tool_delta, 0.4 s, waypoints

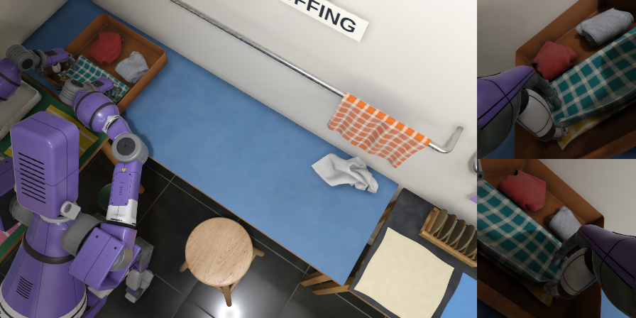R -493 1304 749, 0 100 0, 49 0 87, 31, tips 15 24 125, 21 69 125, 4 70 125, -13 70 122. L -657 1304 863, 0 100 -1, -57 0 -82, 31, tips 15 -24 124, 21 -70 125, 4 -70 125, -12 -70 122. Base. Camera 2126, 1 93 35, 100 -1 0

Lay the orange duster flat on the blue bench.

R488535394483500500501t500500500i500500500m500501501r500499500 L507466394517499499499t500500500i500499500m500499500r500500500 B500500500
